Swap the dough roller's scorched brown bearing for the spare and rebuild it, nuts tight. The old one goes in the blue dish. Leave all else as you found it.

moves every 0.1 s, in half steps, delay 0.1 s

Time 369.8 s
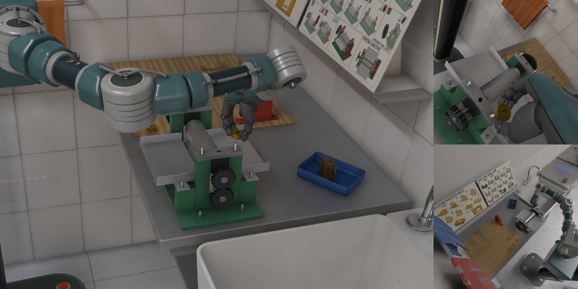C531 R523670555500600500437500577021t514529624i524565625m507565625r490543556l478542551e466629512

R497518502
hold
R496502501
hold
hold
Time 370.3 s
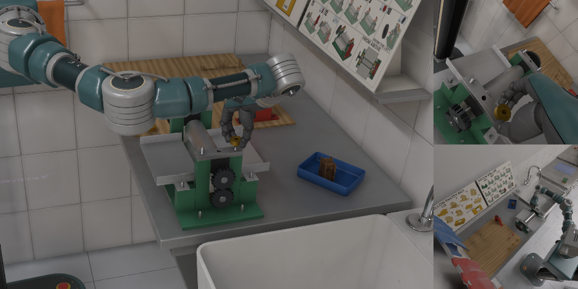C531 R523674556500600500437500577021t514529624i524565625m506564625r490543556l478542551e466631512

R497504502t503520494i498488496m500492497
R497512502t504527491i497485495m500489496
R498512501t504527490
R498508501500504500500t504529489i498484494m499487495
R496502501500526500500
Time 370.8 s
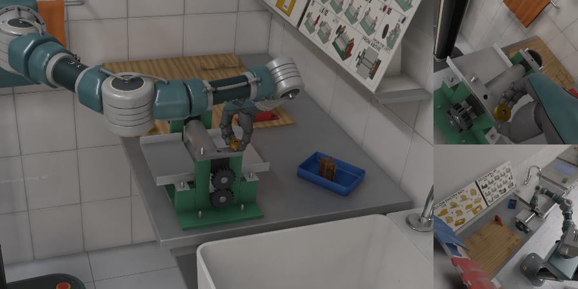C531 R523676555500600500437500577020t514529624i523565625m507564625r490543556l478542551e466631512

R496502501500554500500
R496502501499584498500
R497502500499602498500
R494502499500612500500
R494502499502614499500
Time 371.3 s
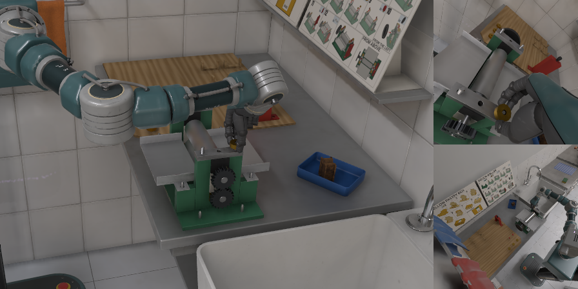C531 R523676555500600499484501599019t513529624i525564625m506564625r490543556l478542551e455631502

R496502501502608499500
R496502501500600500500t507528489i497485495
R496502501500594500500
R496502501500592500500
R494502502500590500500
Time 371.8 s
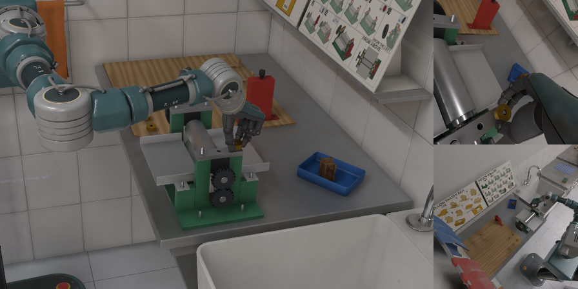C531 R523676555499600500569501573020t514529624i524564625m506564625r490543556l478542551e439629492

R494502502500592500500
R494502502499594498500
R494502502497600500500
R495502504498608501500
R495502504498614501500
